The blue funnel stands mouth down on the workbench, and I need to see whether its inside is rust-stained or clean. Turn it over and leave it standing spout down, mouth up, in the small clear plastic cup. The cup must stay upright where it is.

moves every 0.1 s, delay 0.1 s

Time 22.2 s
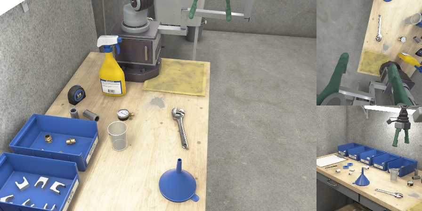C541 R542583453500600500401500517100

hold
R499502496
R497504490499500500500
R495507480496501501500
R492511468492502503500
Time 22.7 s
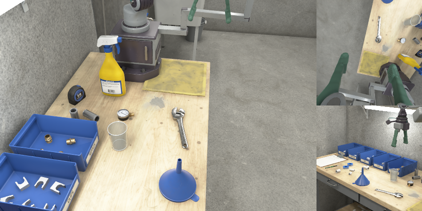C541 R541584448500600498402500518100

R490514461488503504500
R490516459484504505500
R490518459483504506500
R490520459483504506500
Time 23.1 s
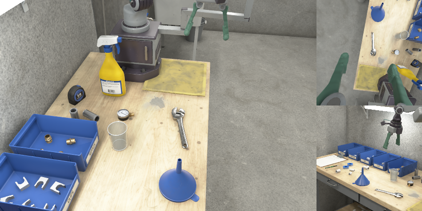C541 R536592431491597477403497523100

R490524459483504505500
R491527459482504505460
R491531460483504505460
R491534461483504505460
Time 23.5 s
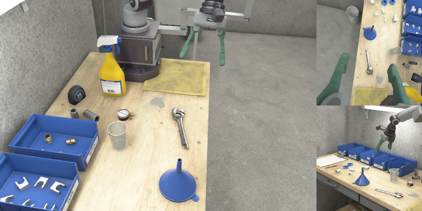C541 R532603413481587455405495530087

R491536463484504505469
R492538465484504505500
R492539467484504504500
R492540469484504504500
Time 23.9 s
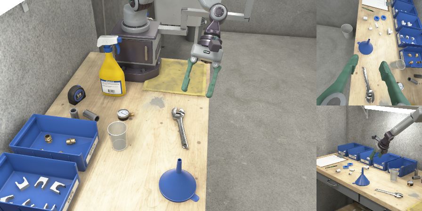C541 R527620397472573438407496538056

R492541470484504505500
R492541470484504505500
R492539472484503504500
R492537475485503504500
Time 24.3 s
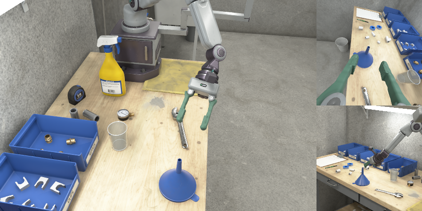C541 R523638384463554425410498544056

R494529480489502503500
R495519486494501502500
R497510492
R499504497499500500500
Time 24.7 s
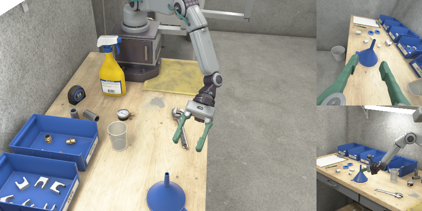C541 R521647378459545421411500546056

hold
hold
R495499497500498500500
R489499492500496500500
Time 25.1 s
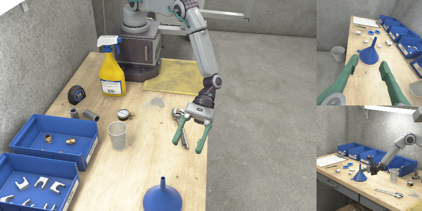C541 R520647377460545420411500545056

R482501483500493500500
R476504474500490500500
R476509466500488500500
R480513462500487500500
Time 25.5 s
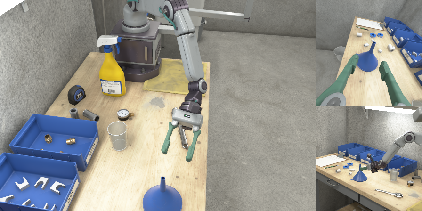C541 R511649366471545415405500532056

R486515464500491500500
R490516467
R493513475
R497508484
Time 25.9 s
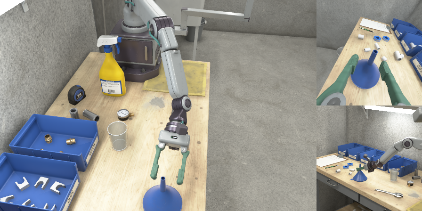C541 R505656352478545413403500525056

R499504492
R500501497
hold
R501500500500500500460
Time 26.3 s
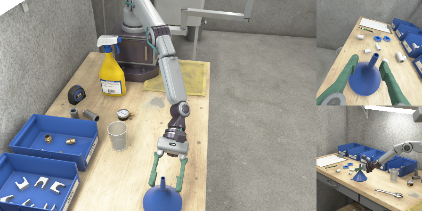C541 R505657350478545413403500525056

R501500500500500500460
R500500500500500500460
R500500500500500500465
hold
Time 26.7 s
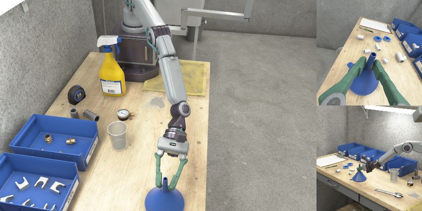C541 R505657350478545413403500525016

hold
hold
R500497500500499501500
R501493500501498502500
R502490500503497504500
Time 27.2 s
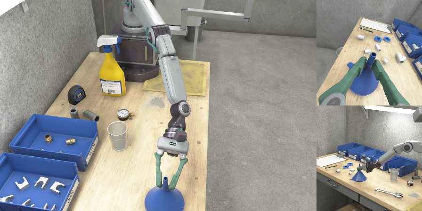C541 R505655350479545413403499523016

R503490501505495507500
R504491502506492509500
R505492503507491511500
R505493503507491511500
